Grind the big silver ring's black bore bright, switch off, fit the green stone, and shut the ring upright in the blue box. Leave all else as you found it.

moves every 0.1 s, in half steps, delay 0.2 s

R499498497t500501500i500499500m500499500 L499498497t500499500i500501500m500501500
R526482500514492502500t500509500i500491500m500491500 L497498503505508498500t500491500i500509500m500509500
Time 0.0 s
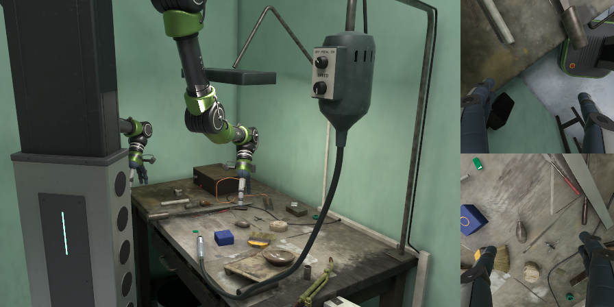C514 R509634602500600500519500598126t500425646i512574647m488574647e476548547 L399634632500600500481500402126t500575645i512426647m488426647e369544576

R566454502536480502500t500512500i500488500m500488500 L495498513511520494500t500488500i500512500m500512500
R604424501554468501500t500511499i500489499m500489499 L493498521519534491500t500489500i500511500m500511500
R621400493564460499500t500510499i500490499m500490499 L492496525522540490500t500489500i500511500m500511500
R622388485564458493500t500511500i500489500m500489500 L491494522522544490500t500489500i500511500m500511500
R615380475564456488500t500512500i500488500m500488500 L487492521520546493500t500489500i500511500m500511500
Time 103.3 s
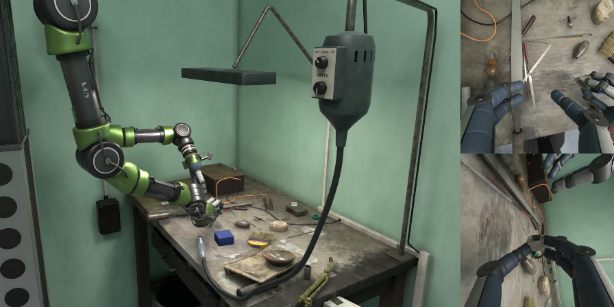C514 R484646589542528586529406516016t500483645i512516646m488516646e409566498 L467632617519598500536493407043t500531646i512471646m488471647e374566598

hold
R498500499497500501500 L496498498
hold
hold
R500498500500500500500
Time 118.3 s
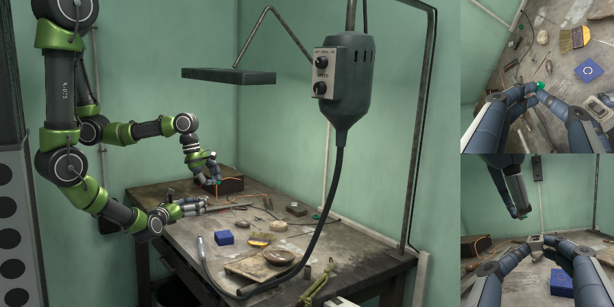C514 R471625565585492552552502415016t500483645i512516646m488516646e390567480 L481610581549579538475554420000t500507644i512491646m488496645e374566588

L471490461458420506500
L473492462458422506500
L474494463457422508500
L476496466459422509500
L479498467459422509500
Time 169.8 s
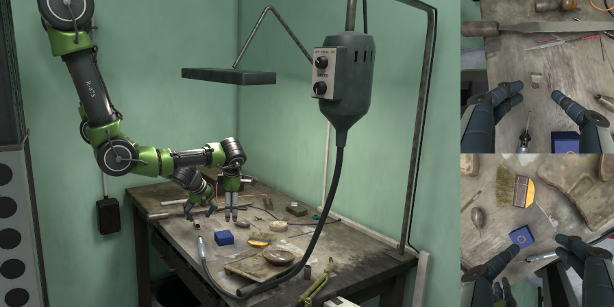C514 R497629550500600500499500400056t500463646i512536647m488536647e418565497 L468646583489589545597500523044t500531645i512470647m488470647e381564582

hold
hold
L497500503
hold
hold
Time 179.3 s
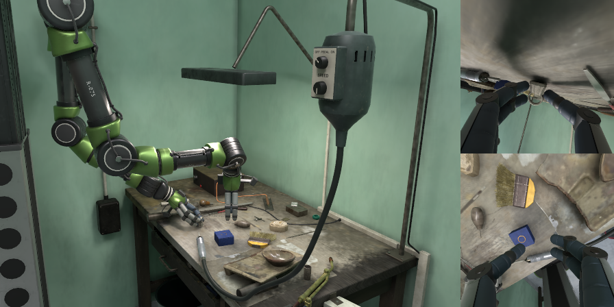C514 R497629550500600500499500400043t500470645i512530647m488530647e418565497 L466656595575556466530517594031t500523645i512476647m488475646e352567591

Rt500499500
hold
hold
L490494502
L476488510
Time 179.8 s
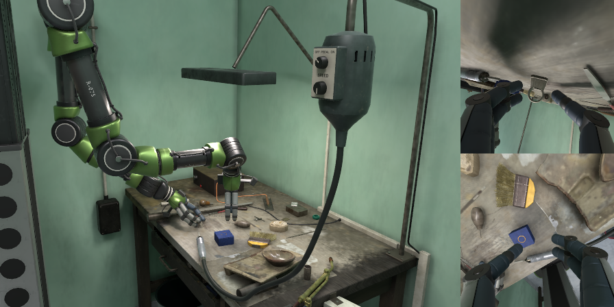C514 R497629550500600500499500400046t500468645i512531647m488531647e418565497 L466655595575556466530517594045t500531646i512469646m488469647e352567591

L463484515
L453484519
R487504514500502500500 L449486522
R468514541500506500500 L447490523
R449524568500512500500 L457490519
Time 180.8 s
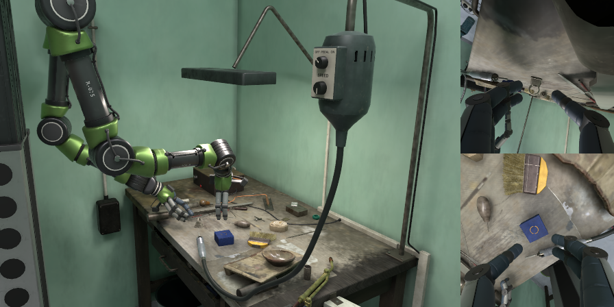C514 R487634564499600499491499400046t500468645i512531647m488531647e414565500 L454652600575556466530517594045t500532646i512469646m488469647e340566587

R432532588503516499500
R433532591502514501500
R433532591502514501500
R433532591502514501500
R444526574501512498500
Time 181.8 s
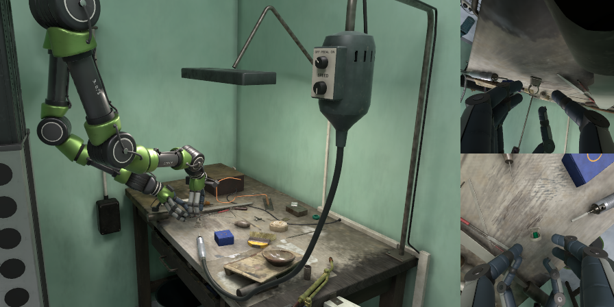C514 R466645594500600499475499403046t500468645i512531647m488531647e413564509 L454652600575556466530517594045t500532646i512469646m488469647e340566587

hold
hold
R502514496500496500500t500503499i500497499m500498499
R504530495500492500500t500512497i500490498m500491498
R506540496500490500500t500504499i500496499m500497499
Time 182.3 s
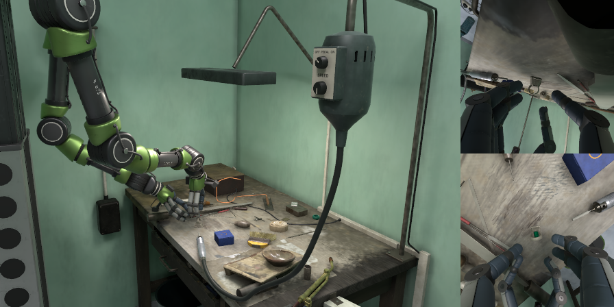C514 R466645594500600500474500403046t500468645i512531647m488531647e413564510 L454652600575556466530517594045t500532646i512469646m488469647e340566587

R506542496500490500500t500513497i500490498m500489498
R503538497t500496502i500503501m500502501
R501532498
R499528497
R499526497m500503501
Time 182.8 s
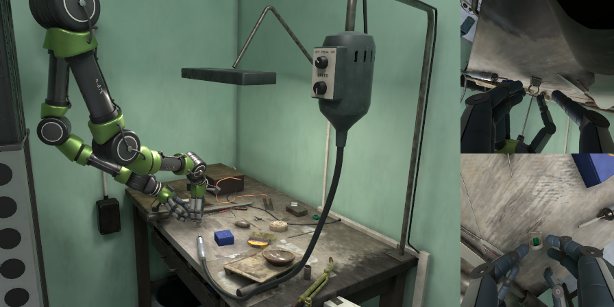C514 R467652593499600500479500402027t500479643i512522645m488522645e416563512 L454652600575556466530517594045t500532646i512469646m488469647e340566587

hold
Rt500499500i500501500
hold
hold
R499500497
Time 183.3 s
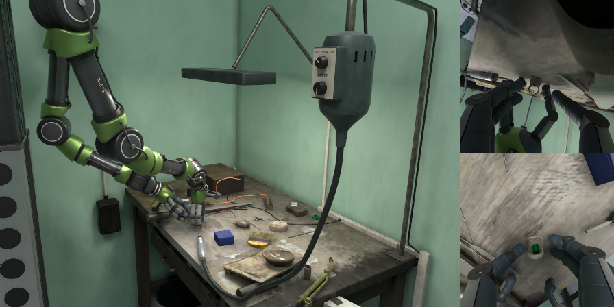C514 R467657593499600500480500402039t500471646i512528646m488528647e417562514 L454652600575556466530517594045t500532646i512469646m488469647e340566587

hold
R498500499t500509500i500492500m500491500
R497500503t500512500i500488500m500488500
R494500504t500512500i500488500m500488500
Rt500504499i500498499m500497499
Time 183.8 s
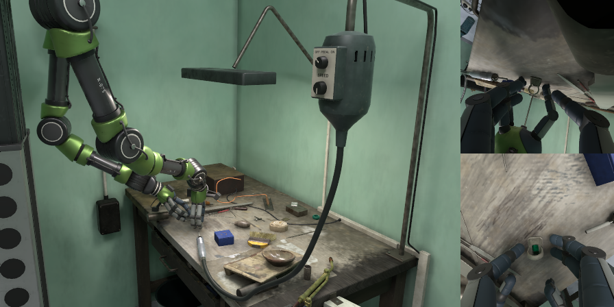C514 R467657593499600500480500402037t500473646i512526646m488526647e417562514 L454652600575556466530517594045t500532646i512469646m488469647e340566587

Rt500510496i500493497m500492497
R498498499t500518492i500487495m500486494
Rt500521490i500483494m500482493
Rm500482493
Rt500518492
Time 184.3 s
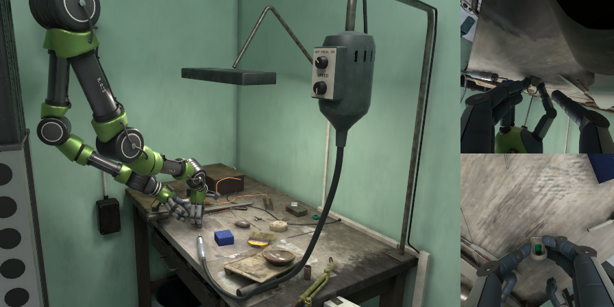C514 R466657594499600500480500402013t500486644i512516645m488517646e417562515 L454652600575556466530517594045t500532646i512469646m488469647e340566587

Rt500517492i500483493
hold
hold
hold
hold
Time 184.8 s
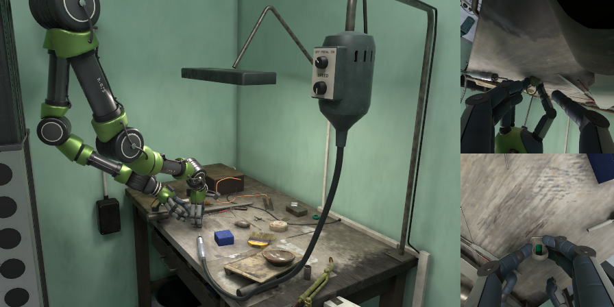C514 R466657594499600500480500402013t500486643i512516646m488516646e417562515 L454652600575556466530517594045t500532646i512469646m488469647e340566587

hold
hold
R498496499
R498490499
R499484497
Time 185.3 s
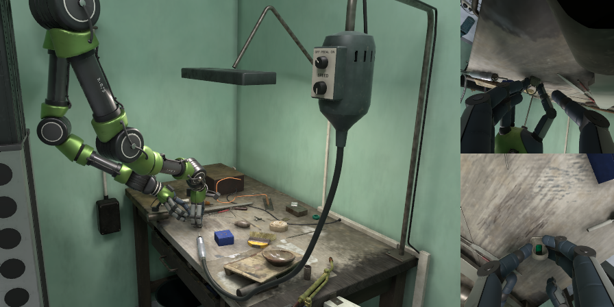C514 R466657594499600500480500402013t500486643i512516646m488516646e417562515 L454652600575556466530517594045t500532646i512469646m488469647e340566587

R499478497
R499472497
R498472499
R500478500t500516493m500481492
hold
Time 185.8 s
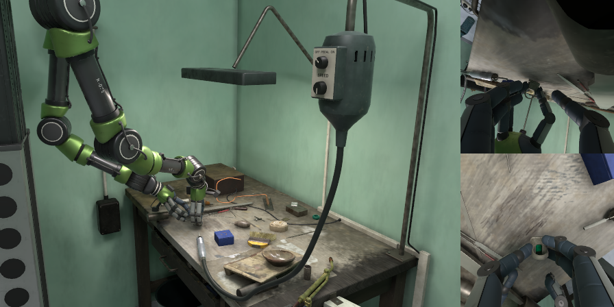C514 R466653594499600500480500402013t500486643i512516646m488516646e416563513 L454652600575556466530517594045t500532646i512469646m488469647e340566587

hold
hold
hold
R500492500504498510500
R500486500507498520500
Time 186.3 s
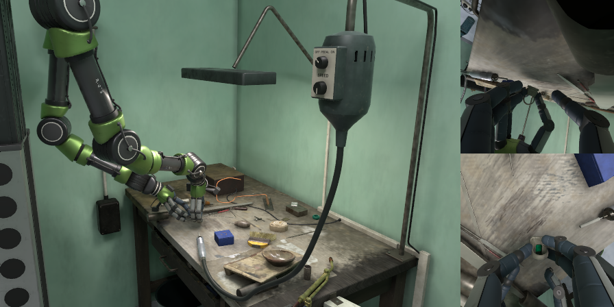C514 R466652594499600500480500402013t500486643i512515646m488516646e416563512 L454652600575556466530517594045t500532646i512469646m488469647e340566587

R503482499511496531500i500483492
R504480500511496535500
R504480500512496538500
R504480502510496537500
R504480502511496535500
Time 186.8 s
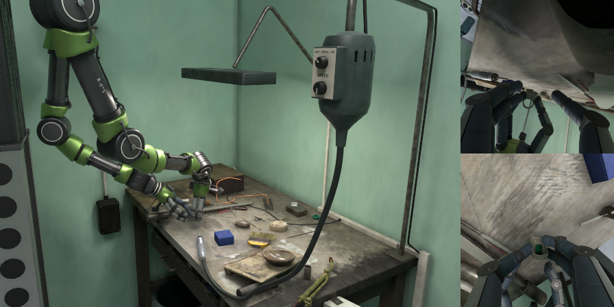C514 R466649594483599505482502402013t500486643i512515646m488516646e421561514 L454652600575556466530517594045t500532646i512469646m488469647e340566587

R502480501511496535500
R502480501513496536500
R503480499512496538500
R503480499512494538500
R502480501511494535500
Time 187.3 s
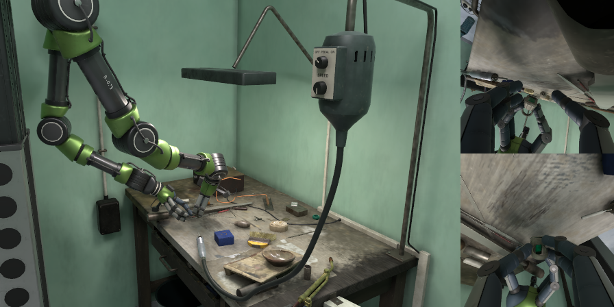C514 R467645595459591511484505401013t500486643i512515646m488516646e431556519 L454652600575556466530517594045t500532646i512469646m488469647e340566587

R502484501507496525500t500515494i500482492
hold
hold
hold
hold
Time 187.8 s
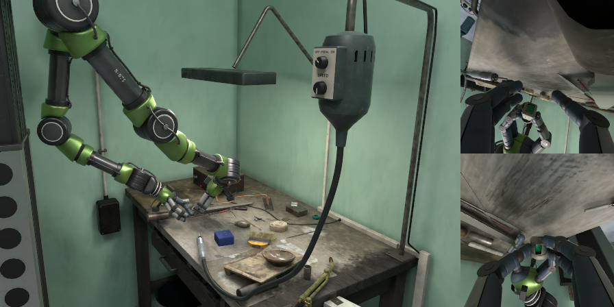C514 R467643595443581515485507401013t500486644i512515646m488516646e441549524 L454652600575556466530517594045t500532646i512469646m488469647e340566587

hold
R499506497495500487500t500522490i500478489m500478490
R497512497489500476500t500523489i500477488m500477489
R495518496484500465500t500524489i500477488m500476489
R495518496484500461500t500522490i500491496m500475488
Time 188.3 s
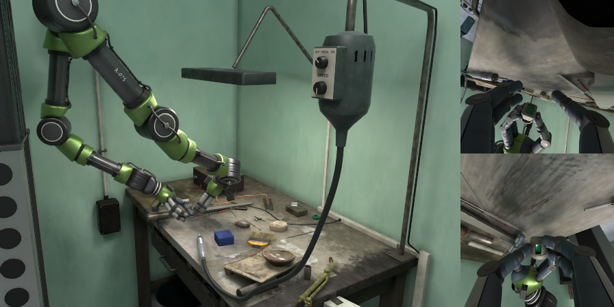C514 R467643595445582514485506401008t500487644i512509643m488516646e439551523 L454652600575556466530517594045t500532646i512469646m488469647e340566587

R495518496484498461500t500516493i500499500m500480492
R495518496482498460500t500510496i500506503m500485494
R497520497482498460500t500508498i500507504m500486495
R497520497482498460500t500506498i500508504m500487495
R497520497482498460500t500506498m500484494
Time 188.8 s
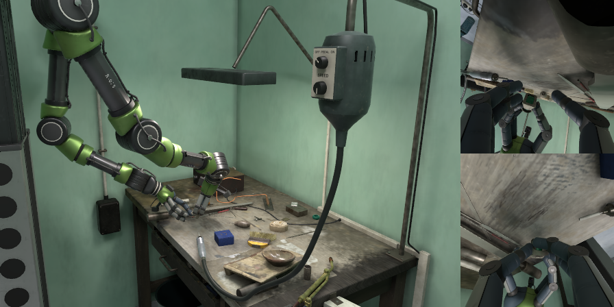C514 R467647594468595503487498401006t500487644i512504641m488517647e427558519 L454652600575556466530517594045t500532646i512469646m488469647e340566587

R497520497483500462500t500505498i500502501m500489496
R497520497485500468500m500487495
R496522498489500474500t500505498
R496522498493498482500t500504499m500489496
R498522499
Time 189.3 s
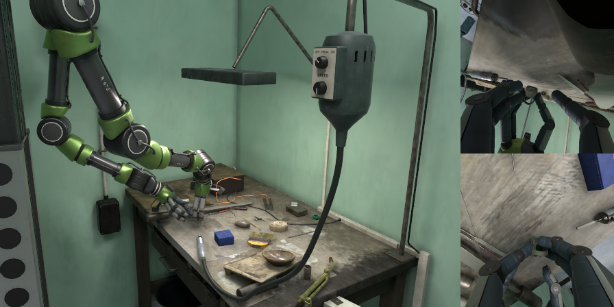C514 R467652593493599491486490401010t500486645i512509644m488516646e420560518 L454652600575556466530517594045t500532646i512469646m488469647e340566587

R498520499
R499520497t500507498i500499500m500489496
R499514497
Rt500506498
hold
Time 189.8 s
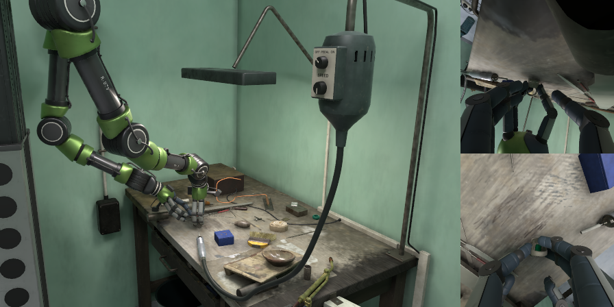C514 R467656594499599489486489402010t500486645i512509644m488516646e420559520 L454652600575556466530517594045t500532646i512469646m488469647e340566587

Rt500506498i500498500
hold
hold
R497504497499500491500
R497506497501500483500t500505498i500499500m500491497
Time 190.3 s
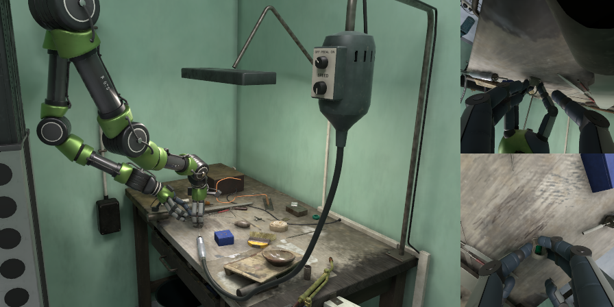C514 R467657594499599489486489402010t500486645i512509644m488516646e421559520 L454652600575556466530517594045t500532646i512469646m488469647e340566587

R497508497501500483500
R497510497t500504499
R497512497t500505499m500490497
R500514496t500506498i500498499m500489496
hold
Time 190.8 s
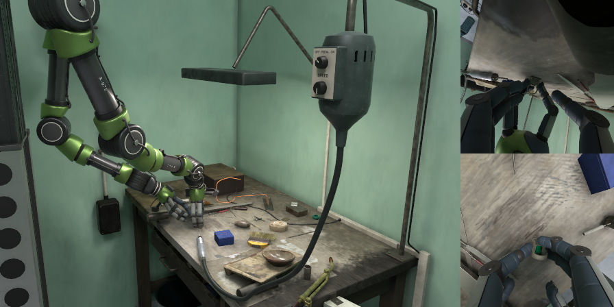C514 R467657594508599489485491402010t500486645i512509644m488516646e418560518 L454652600575556466530517594045t500532646i512469646m488469647e340566587

R498514495m500490497
Rt500507498i500496499m500487496
Rt500510497i500494498m500484495
Rt500511496i500493497m500483494
hold
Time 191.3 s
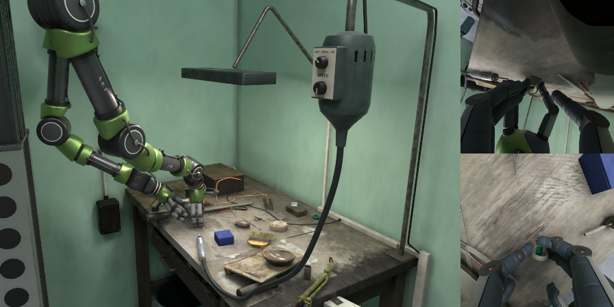C514 R467657594508599489485491402009t500487644i512509644m488516646e418560519 L454652600575556466530517594045t500532646i512469646m488469647e340566587

R498514495t500510496m500485495
R496518494
R496522494
R494526493t500513494i500495498m500486496
R494528493t500515493i500493498m500484495
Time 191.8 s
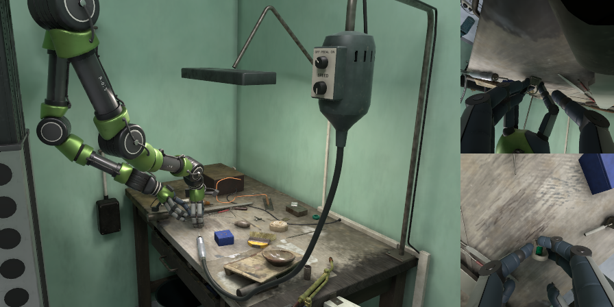C514 R467657594508599489485491402009t500487644i512509644m488517646e418560519 L454652600575556466530517594045t500532646i512469646m488469647e340566587

Rt500516492i500492497m500482494
R493526491t500519491i500489496m500478492
Rt500521490i500487495m500475491
Rt500522488i500486494m500474490
Ri500486494m500473490
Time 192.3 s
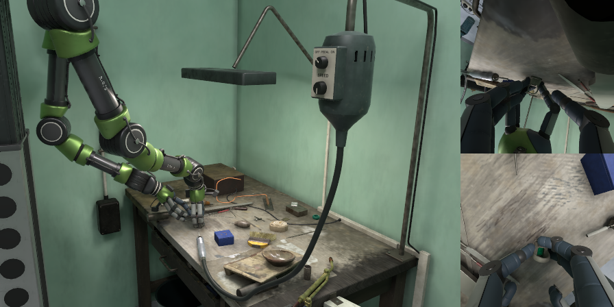C514 R468658594509599489485491401007t500490642i512509643m488519646e419560520 L454652600575556466530517594045t500532646i512469646m488469647e340566587

R491524490t500521489i500488495m500474490
R493518491
R494512493
R498506495499500502500
R499500497
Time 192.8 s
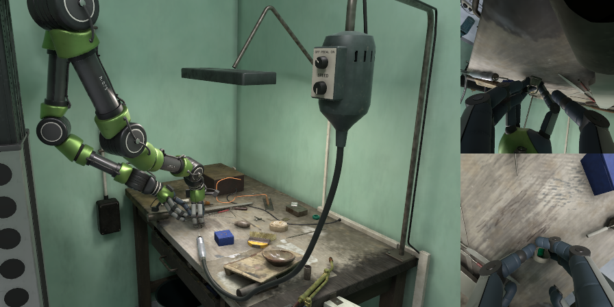C514 R468658594509599489485491402005t500490642i512505642m488519646e419560520 L454652600575556466530517594045t500532646i512469646m488469647e340566587

R499492497t500519490i500493498m500475491
R499482497
R499470497t500517492i500495498m500475491
R499462497t500513494i500498499m500477492
R499468497t500505499i500506503m500481494
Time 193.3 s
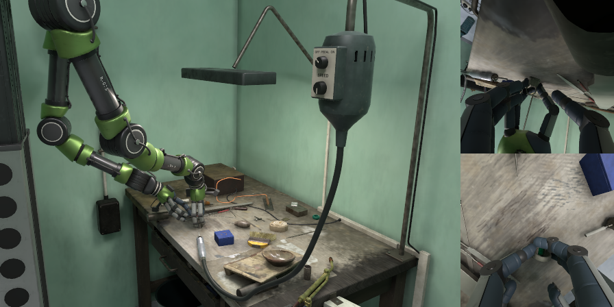C514 R468656594508599489485490402002t500492642i512501641m488521648e418561518 L454652600575556466530517594045t500532646i512469646m488469647e340566587

Rt500501501i500509504m500484495
Rt500500501i500509504m500486496
R500496500t500500499i500508503m500488496
Rt500501499i500506502m500491497
Rt500501500m500493498
